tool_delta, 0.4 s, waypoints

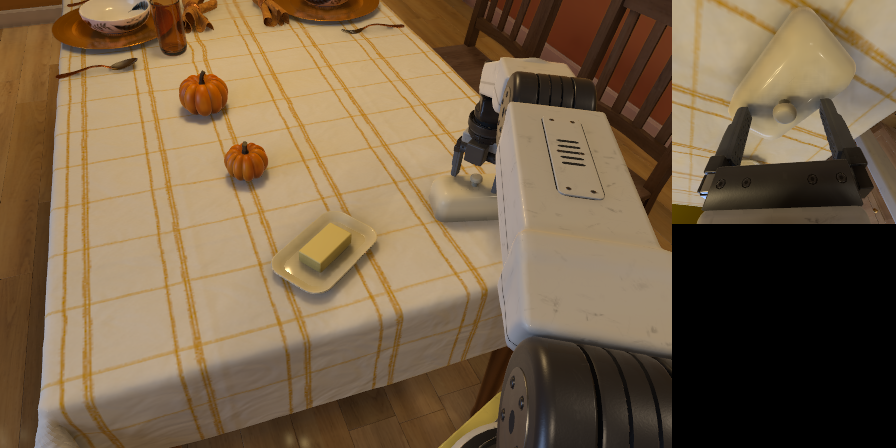R 262 588 741, 0 100 -1, 80 0 -60, 68. Camera 658, 2 69 72, 100 -2 0

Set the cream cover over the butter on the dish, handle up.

R500500500500500500460
